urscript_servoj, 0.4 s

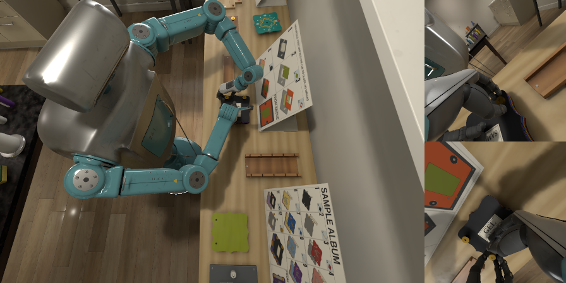R joints 65 -9 -83 72 -116 62 -16, 399 239 881, -5 92 -39, 2 -39 -92, 5, tips 16 37 125, 21 57 125, 4 58 126. L joints 80 53 -97 96 108 -93 -127, 353 288 864, 0 1 -100, 98 19 0, 22, tips 16 -28 125, 24 -65 125, 6 -64 125. Torso joints 317. Base. Camera 439 -230 1718, -12 30 -95, 98 20 -6
servoj([1.1367, -0.1512, -1.4497, 1.2650, -2.0164, 1.0856, -0.2770]) # right
rq_move(241) # right
set_thumb([0.016, 0.037, 0.125]) # right
set_index([0.021, 0.057, 0.125]) # right
set_middle([0.004, 0.058, 0.126]) # right
servoj([1.3993, 0.9185, -1.6929, 1.6799, 1.8792, -1.6234, -2.2112]) # left
rq_move(197) # left
set_thumb([0.016, -0.028, 0.125]) # left
set_index([0.024, -0.065, 0.125]) # left
set_middle([0.006, -0.064, 0.125]) # left
set_torso([0.317])
set_base([0.000, 0.000, 0.0000])

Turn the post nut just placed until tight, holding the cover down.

servoj([1.1074, -0.1387, -1.4564, 1.2565, -2.0270, 1.0424, -0.2976]) # right
rq_move(219) # right
set_thumb([0.015, 0.036, 0.125]) # right
set_middle([0.003, 0.073, 0.128]) # right
servoj([1.2787, 1.1744, -1.5791, 1.7774, 2.0129, -1.2131, -1.6652]) # left
set_thumb([0.015, -0.028, 0.125]) # left
set_index([0.023, -0.065, 0.125]) # left
set_middle([0.007, -0.065, 0.125]) # left
set_torso([0.316])
set_base([0.000, 0.000, 0.0001])
